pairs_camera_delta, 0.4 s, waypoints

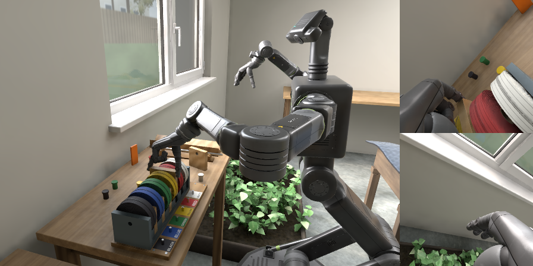R 251 -271 1486, -1 95 33, -75 -22 62, 96, tips 15 -12 123, 21 106 124, 4 106 125, -13 107 122, -28 104 102. L -119 121 860, -14 98 12, 95 17 -25, 60, tips 15 4 125, 15 -97 126, 7 -45 63, -11 -43 57, -20 -38 54. Base. Camera 534, 1 -94 -33

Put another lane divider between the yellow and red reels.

R: position x=+0 y=+0 z=+0 rotation rx=+0.0 ry=+0.0 rz=-0.1 | L: position x=+1 y=+5 z=+3 grip=-15 thumb thumb_x=+2 thumb_y=-28 thumb_z=+1 index index_x=+1 index_y=+26 index_z=+2 middle middle_x=+0 middle_y=+0 middle_z=+1 ring ring_x=+0 ring_y=+0 ring_z=-1 little little_x=+1 little_y=+0 little_z=+1 | base forward=+0 left=+0 turn_left=+0.0
